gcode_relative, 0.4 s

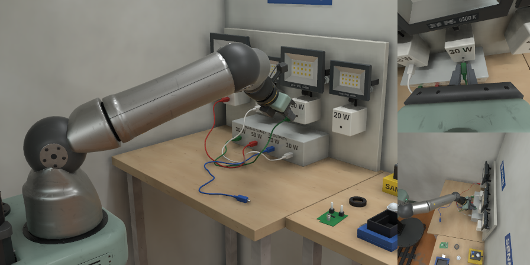R 810 116 147, 77 7 -64, 0 -100 -10, 13. Base. Camera -291 -888 573, 57 76 -30, 79 -61 -4

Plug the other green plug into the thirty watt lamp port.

G91 G1 X15.9 Y0.6 Z0.0 A0.0 B0.0 C0.0 S0.0
